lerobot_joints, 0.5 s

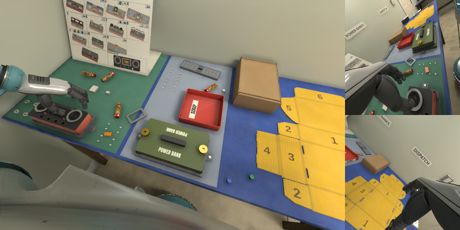R joints -8 75 76 125 95 -112 22, 314 -453 313, 0 0 -100, 100 0 0, 96, tips 15 -12 123, 21 106 124, 4 106 125. L joints 108 117 -104 127 106 -58 -40, 315 414 93, -1 0 -100, -72 69 0, 52, tips 15 -13 124, 24 -80 125, 7 -81 125. Torso joints 251. Base. Head 18 57. Camera 157 22 470, 52 17 -84, 31 -95 0
{"right_j1.pos": -7.6, "right_j2.pos": 74.6, "right_j3.pos": 75.8, "right_j4.pos": 125.4, "right_j5.pos": 94.5, "right_j6.pos": -111.6, "right_j7.pos": 22.2, "right_grip.pos": 100, "right_thumb_x.pos": 15.0, "right_thumb_y.pos": -12.0, "right_thumb_z.pos": 123.1, "right_index_x.pos": 21.2, "right_index_y.pos": 105.6, "right_index_z.pos": 124.3, "right_middle_x.pos": 4.0, "right_middle_y.pos": 106.3, "right_middle_z.pos": 125.3, "left_j1.pos": 108.5, "left_j2.pos": 116.7, "left_j3.pos": -103.7, "left_j4.pos": 127.2, "left_j5.pos": 106.2, "left_j6.pos": -57.6, "left_j7.pos": -39.6, "left_grip.pos": 54, "left_thumb_x.pos": 15.3, "left_thumb_y.pos": -13.4, "left_thumb_z.pos": 124.1, "left_index_x.pos": 23.7, "left_index_y.pos": -80.3, "left_index_z.pos": 125.4, "left_middle_x.pos": 6.6, "left_middle_y.pos": -80.6, "left_middle_z.pos": 125.3, "t1.pos": 251.2, "forward.pos": 0.0, "left.pos": 0.0, "turn_left.pos": 0.0, "pan.pos": 18.1, "tilt.pos": 57.0}

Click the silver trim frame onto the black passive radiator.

{"right_j1.pos": -7.6, "right_j2.pos": 74.6, "right_j3.pos": 75.8, "right_j4.pos": 125.4, "right_j5.pos": 94.5, "right_j6.pos": -111.6, "right_j7.pos": 22.2, "right_grip.pos": 100, "right_thumb_x.pos": 15.0, "right_thumb_y.pos": -12.0, "right_thumb_z.pos": 123.1, "right_index_x.pos": 21.2, "right_index_y.pos": 105.6, "right_index_z.pos": 124.3, "right_middle_x.pos": 4.0, "right_middle_y.pos": 106.3, "right_middle_z.pos": 125.3, "left_j1.pos": 103.5, "left_j2.pos": 98.6, "left_j3.pos": -102.9, "left_j4.pos": 136.6, "left_j5.pos": 85.0, "left_j6.pos": -46.9, "left_j7.pos": -1.6, "left_grip.pos": 75, "left_thumb_x.pos": 15.3, "left_thumb_y.pos": -3.7, "left_thumb_z.pos": 124.1, "left_index_x.pos": 23.7, "left_index_y.pos": -90.4, "left_index_z.pos": 125.3, "left_middle_x.pos": 6.6, "left_middle_y.pos": -90.7, "left_middle_z.pos": 125.2, "t1.pos": 251.2, "forward.pos": 0.0, "left.pos": 0.0, "turn_left.pos": 0.0, "pan.pos": 18.0, "tilt.pos": 57.0}
